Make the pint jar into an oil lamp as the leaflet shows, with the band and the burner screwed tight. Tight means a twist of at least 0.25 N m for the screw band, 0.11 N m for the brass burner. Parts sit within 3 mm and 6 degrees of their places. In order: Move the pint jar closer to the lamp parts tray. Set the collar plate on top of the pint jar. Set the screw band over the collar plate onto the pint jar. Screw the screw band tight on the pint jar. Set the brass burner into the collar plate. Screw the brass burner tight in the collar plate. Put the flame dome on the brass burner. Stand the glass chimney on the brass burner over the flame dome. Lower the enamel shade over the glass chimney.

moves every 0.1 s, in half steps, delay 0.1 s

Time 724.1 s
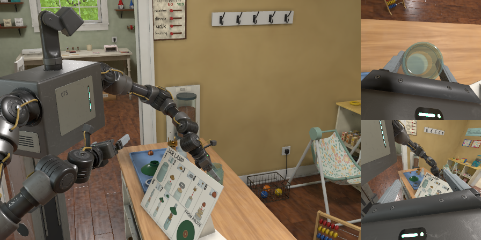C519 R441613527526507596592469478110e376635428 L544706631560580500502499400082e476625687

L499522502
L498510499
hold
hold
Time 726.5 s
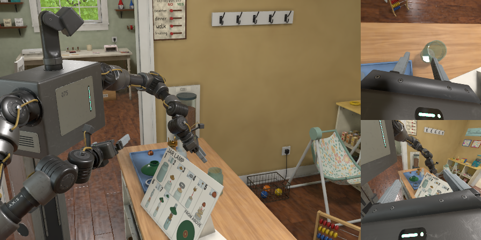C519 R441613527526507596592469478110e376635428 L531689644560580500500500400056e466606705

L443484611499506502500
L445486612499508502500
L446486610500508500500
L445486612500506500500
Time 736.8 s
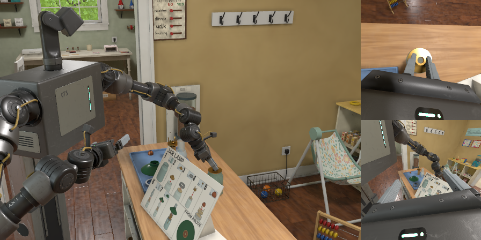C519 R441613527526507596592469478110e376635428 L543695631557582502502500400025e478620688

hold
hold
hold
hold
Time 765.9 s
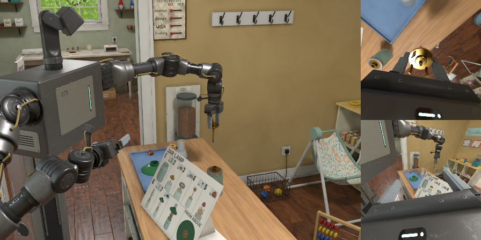C519 R442613527526507596592469478110e376635428 L546667695500600499566501575057e489581688

L513486373500460500500e522476469
L494488370500462500500e514478478
L479488370499464502500e512480482
L467488374497466501500e512478477
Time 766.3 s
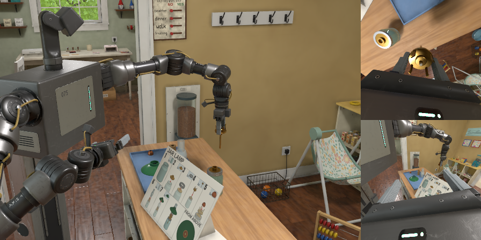C519 R441613527526507596592469478110e376635428 L551664666501600500538499593057e494577680

L461490375497468501500e513482475
L461498387499472502500e517492470
L467504400499474502500e519502467
L477514428499482502500e516506472
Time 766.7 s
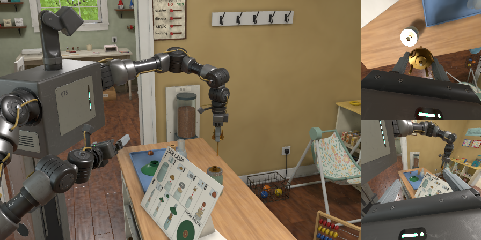C519 R441613527526507596592469478110e376635428 L544662641501600500516500599057e497573674

L487520458500490500500
L494516484
hold
hold
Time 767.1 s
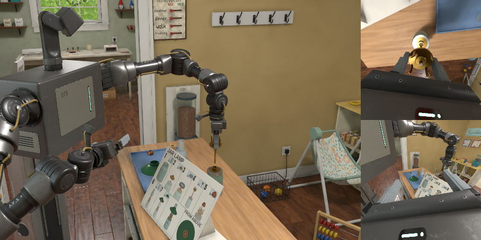C519 R441613527526507596592469478110e376635428 L541665630501600501507499600057e500575670

hold
hold
L500504500500476500500
L501512503499452502500
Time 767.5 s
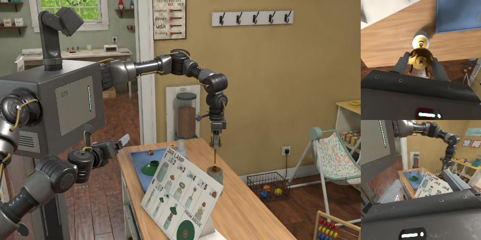C519 R441613527526507596592469478110e376635428 L541665630501600500507500600057e500575670

L501532503499454502500
L500552500498470499500
L500568500500484500500
L500570500
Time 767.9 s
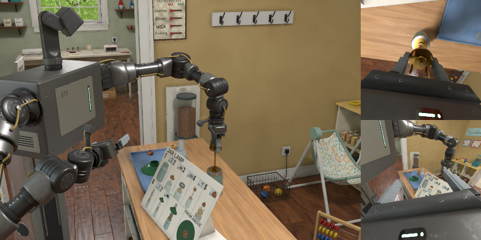C519 R441613527526507596592469478110e376635428 L541672631500600500478500598057e500580670

L500568500e503534488
L498556499e502522489
L497534501
hold
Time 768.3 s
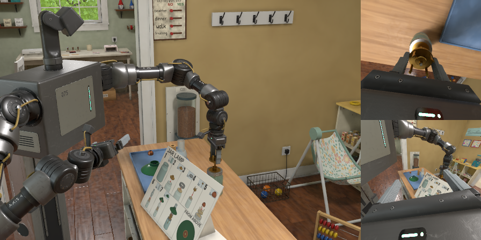C519 R442613527526507596592469478110e376635428 L541686631500600500476500597057e502587667

hold
L500498500
hold
L500504500500498500500
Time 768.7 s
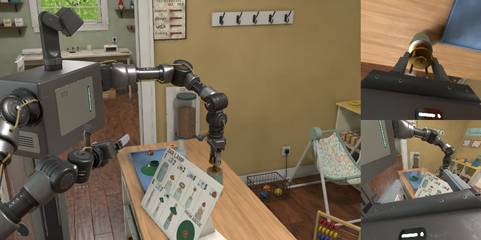C519 R441613527526507596592469478110e376635428 L541687631500600500476500597057e502588667

L500510500501492498500
L500514500501490498500
L500514500
L500510500
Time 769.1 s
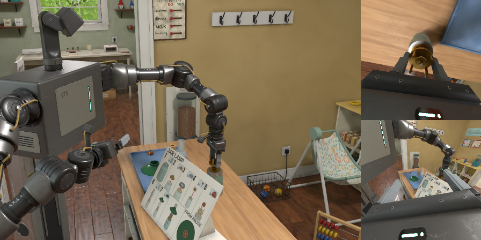C519 R441613527526507596592469478110e376635428 L541689631500600500472500596057e502589666

L500506500
hold
hold
hold
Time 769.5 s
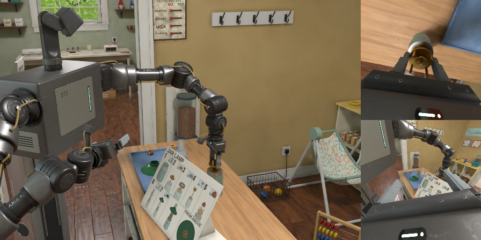C519 R441613527526507596592469478110e376635428 L541690631501600500471500596057e502590666

L500506500498530499500
L501508498498564499500
L501510498500592500500
L503510499500610500500e505484489
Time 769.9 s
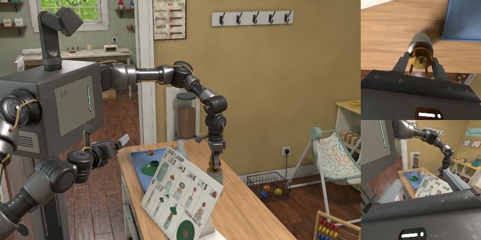C519 R441613527526507596592469478110e376635428 L541690631501600500492500600057e502589666

L501510498499616502500e507482485
L501510498500618500500e507492490
L501510498500618500500e504500493
L501510498500618500500e503504495
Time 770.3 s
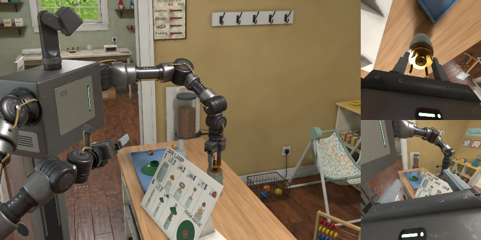C519 R441613527526507596592469478110e376635428 L541690630501600500574500567057e503586664

L501510498500620500500e504502493
L501510498500618500500e502508497
L501510498500618500500e502508497
L501510498498620499500e503508499
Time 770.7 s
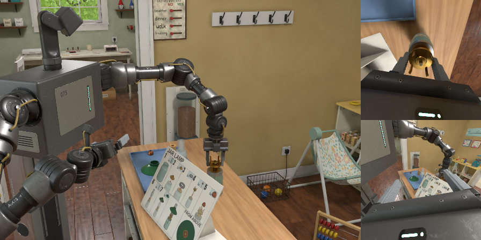C519 R441613527526507596592469478110e376635428 L541690630500600500599500490057e503586663

L501510498498620499500e502500497
L500510500498618499500e503504499
L500510500500618500500e502504497
L501510498500620500500e502508497
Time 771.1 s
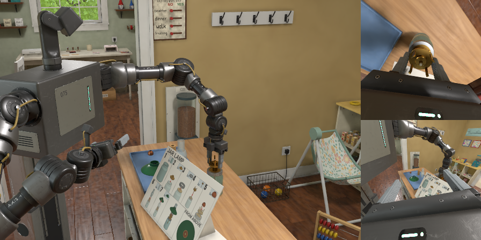C519 R441613527526507596592469478110e376635428 L541691631499600500558500419057e503585663

L500510500500620500500e500510500
L500510500498620499500e502506501
L500510500497620501500e502508501
L500510500500620500500
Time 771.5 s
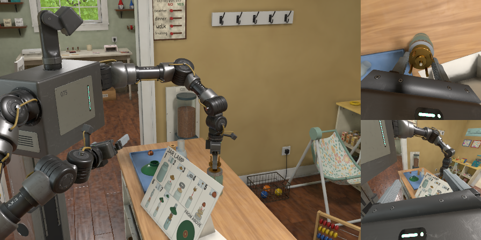C519 R441613527526507596592469478110e376635428 L541691631500600501477501403057e503586663

L500510500500620500500e501502498
L500510500500620500500e504504498
L500510500499618502500e500508500
L500510500500618500500e502510501
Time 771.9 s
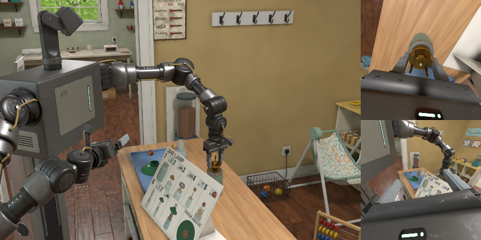C519 R441613527526507596592469478110e376635428 L541691631500600501412501453057e503585663

L500508500500620500500e499504502
L502508501500614500500
L501506498500598500500
L501504498500576500500
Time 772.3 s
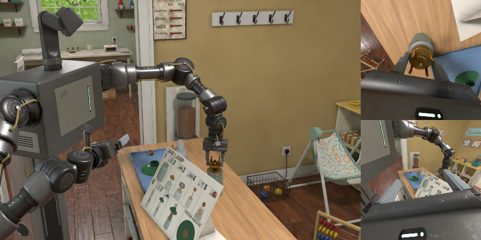C519 R441613527526507596592469478110e376635428 L541691631501600501406501533057e503585663

L500504500500542500500
hold
hold
hold
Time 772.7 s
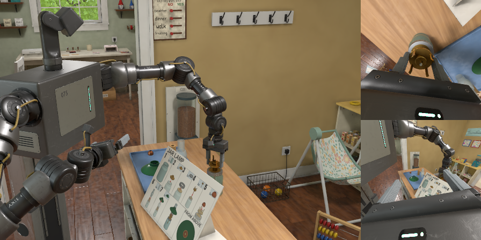C519 R441613527526507596592469478110e376635428 L541691631501600500417500556057e504583663

L500502500
L500500500500502500517
hold
L500500500500500500500
hold
L500500500500494500500
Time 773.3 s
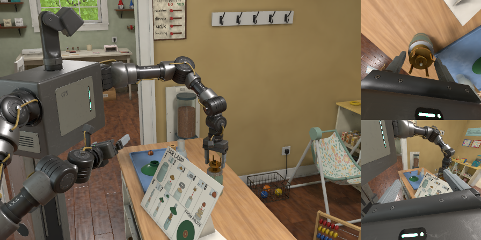C519 R441613527526507596592469478110e376635428 L541691631501600500417500556074e504583663

L500500500500462500500
L500500500500424500500
L500500500500398500500
L500500500500388500500
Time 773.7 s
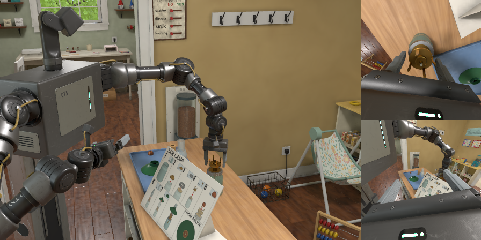C519 R441613527526507596592469478110e376635428 L541691631501600501403501523074e503585663

L500500500500382500500
L500500500500380500500
L500500500500382500500e497516505
L500500500500382500500
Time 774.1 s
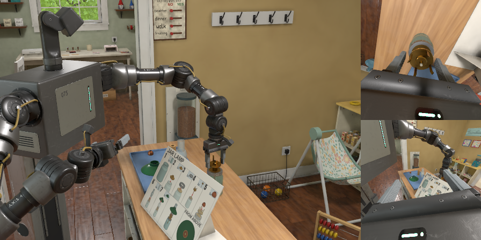C519 R441613527526507596592469478110e376635428 L541691631500600501413501451074e502589665

L500500500500380500500
L500500500500380500500
L500500500500380500500
L500500500500380500500e498514503
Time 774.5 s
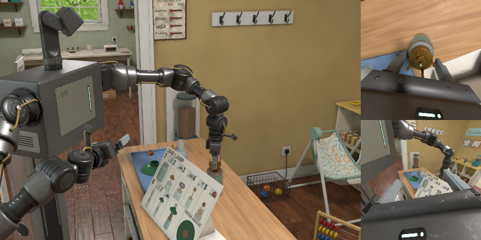C519 R441613527526507596592469478110e376635428 L541691631500600500492500400074e501593666

L498500499500382500500
L498500499500380500500
L500500500500380500500
L500500500500382500500
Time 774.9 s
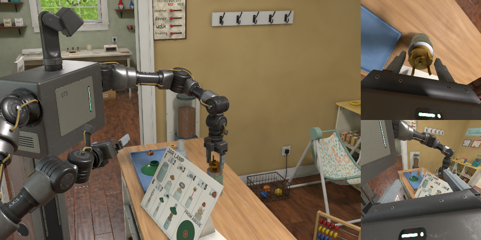C519 R441613527526507596592469478110e376635428 L541691630500600500571500429074e500596668

L499500502500380500500
L500500500500382500500e497510501
L500500500500380500500
L501500498500382500500e502500497
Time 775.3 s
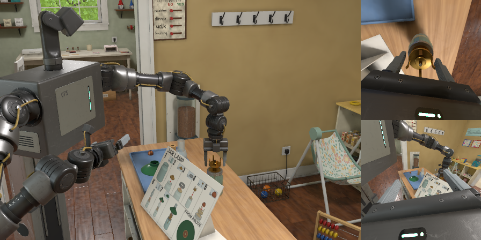C519 R441613527526507596592469478110e376635428 L541691631500600500600500508074e499600668

L499502502501382503500
L500498500500382500500e504494498
L500500500500390500500
L500498500500404500460
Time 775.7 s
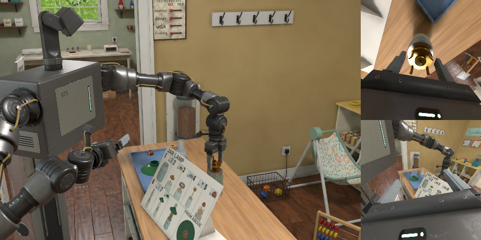C519 R441613527526507596592469478110e376635428 L541691631500600500560499580074e499600668

L497500501500442500460
L498500499500478500460
L500500500500496500460
L500500500500500500460
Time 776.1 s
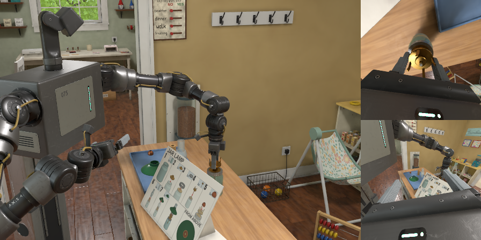C519 R441613527526507596592469478110e376635428 L541691631500600500528500596057e499601668

L500500500500502500490
L500500500500506500490
L500504500500530500490
L500506500500560500500e501492498
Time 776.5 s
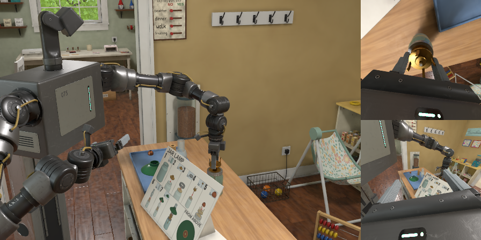C519 R441613527526507596592469478110e376635428 L541691631500600501532499595057e499601668

L500508500500588500500
L500508500499604502500
L502508501499612502500e505486496
L500508500500614500500e504484498
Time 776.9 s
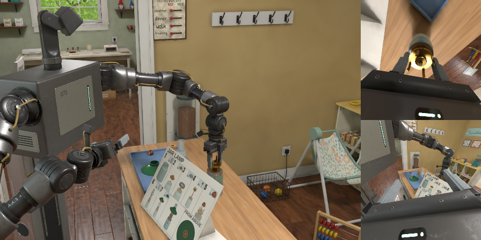C519 R441613527526507596592469478110e376635428 L541691631500600500582500557057e500599668

L500508500500616500500e505484496
L502508501500616500500e506486494
L502508501500616500500e507486493
L500508500500616500500
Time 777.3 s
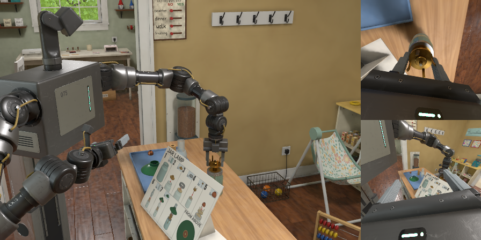C519 R441613527526507596592469478110e376635428 L541691631500600500599500489057e501595667

L500508500500614500500
L502508501500614500500
L500508500500616500500
L500508500498616499500
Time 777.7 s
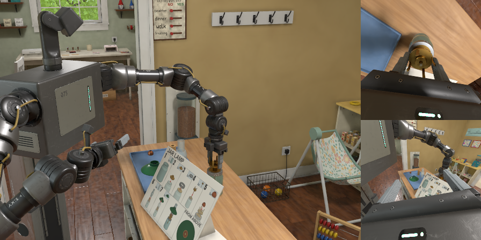C519 R441613527526507596592469478110e376635428 L541691631500600500559500420057e502592666

L500508500498616499500e508482491
L501508498500614500500
L500508500500614500500
L500508500498616499500
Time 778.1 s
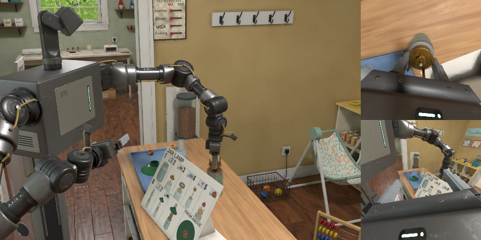C519 R441613527526507596592469478110e376635428 L541691631500600500471500404057e503588664

L500508500498616499500
L500508500500614500500e502502497
L500508500500616500500e504508498
L500508500500614500500e501504498
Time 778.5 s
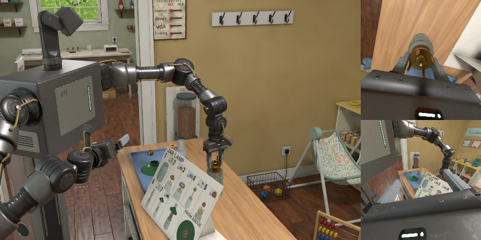C519 R441613527526507596592469478110e376635428 L541691631500600500410500456057e503586663

L500508500500614500500e502502497
L500508500500612500500e503500495
L500506500500596500500
L500504500500572500500
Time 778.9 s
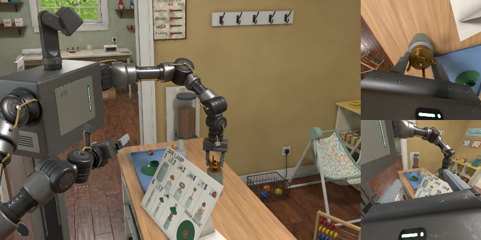C519 R441613527526507596592469478110e376635428 L541691631500600500406500533057e503585663

L500504500500542500500
hold
hold
hold
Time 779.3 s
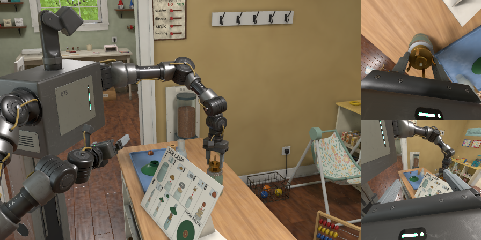C519 R441613527526507596592469478110e376635428 L541691631500600500417500556057e504584662

L500504500500500500517
hold
hold
hold
hold
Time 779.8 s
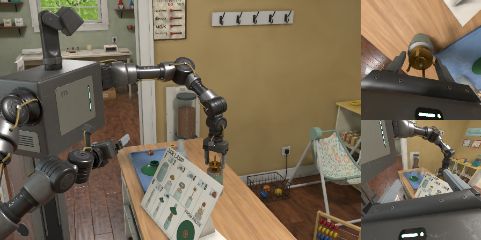C519 R441613527526507596592469478110e376635428 L541692631500600500417500556074e504584662

hold
L500498500500480500500
L500500500500446500500
L500500500500414500500
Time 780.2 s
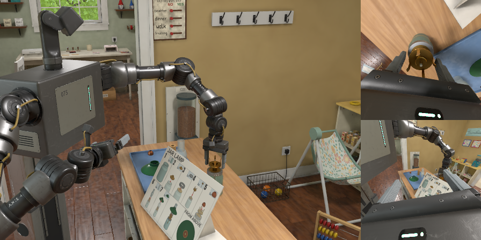C519 R441613527526507596592469478110e376635428 L541691631500600500412500547074e504584662

L500500500500396500500
L500500500500388500500
L500500500500386500500
L500500500500384500500
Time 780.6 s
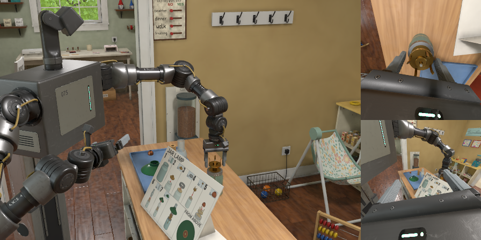C519 R441613527526507596592469478110e376635428 L541692631500600500401500485074e503588665

L500500500500386500500
L499500502500386500500e500512504
L500500500500386500500
L500500500500384500500
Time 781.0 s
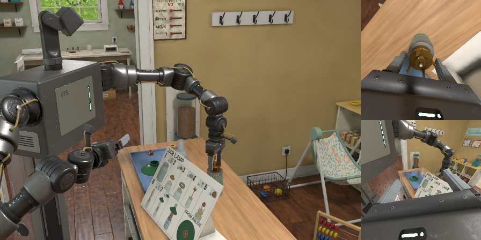C519 R441614527526507596592469478110e376635428 L541692631500600500453500412074e501592666

L500500500500386500500
L500500500500386500500
L500500500500386500500
L500500500501388503500
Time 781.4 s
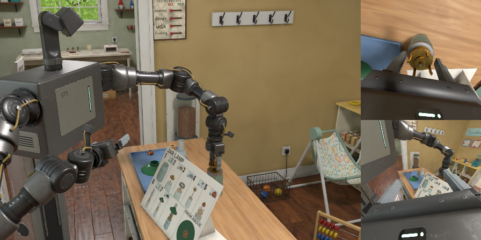C519 R441613527526507596592469478110e376635428 L541692631501600500534500406074e500596668

L500500500501386503500
L501500498500384500500e497510501
L498500499500388500500
L498500499500386500500
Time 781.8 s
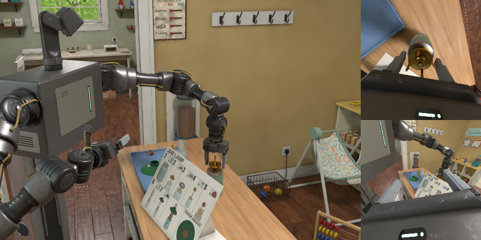C519 R441613527526507596592469478110e376635428 L541692631500600500592500462074e500599668

L499502502502386501500
L500500500500388500500e500500500
L500500500500386500500
L500498500500384500500e503492499
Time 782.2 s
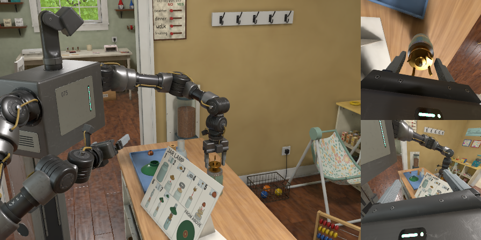C519 R441613527526507596592469478110e376635428 L541692631500600500591500541074e499601668

L497500501500386500500
L500498500500386500500
L500500500499386502500e501500498
L500500500499392502500
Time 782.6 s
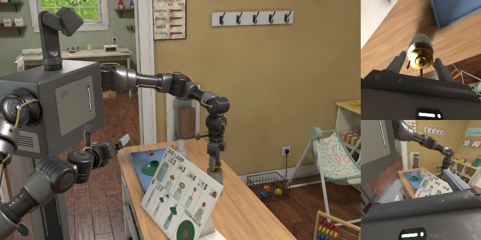C519 R441613527526507596592469478110e376635428 L541692631500600500530500595074e499602668

L501498498500400500500
L497500501500424500460
L500500500500464500460
L499502502500490500460
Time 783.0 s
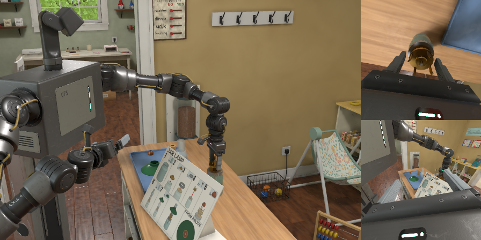C519 R441613527526507596592469478110e376635428 L541691631500600500469500595074e499602668

L500500500
L500500500500500500460
L500500500500500500490
L500502500500516500490
L500506500500546500490e505490496
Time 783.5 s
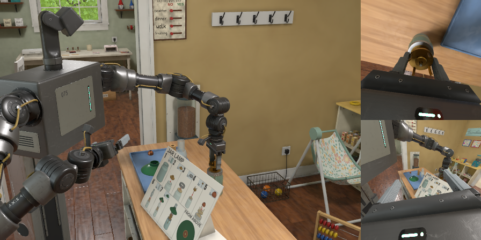C519 R441613527526507596592469478110e376635428 L541692631500600500468500595057e499603668

L500508500500578500500
L500508500500600500500
L500508500500612500500
L500508500500618500500
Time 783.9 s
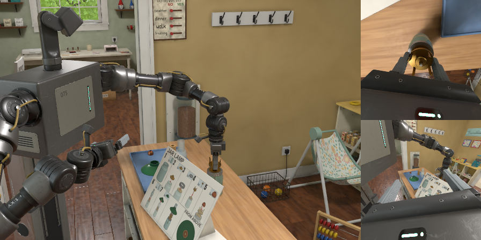C519 R441613527526507596592469478110e376635428 L541692631500600500516500599057e499600668

L500508500500618500500e506482494
L500508500500618500500
L500508500500618500500
L500508500500618500500
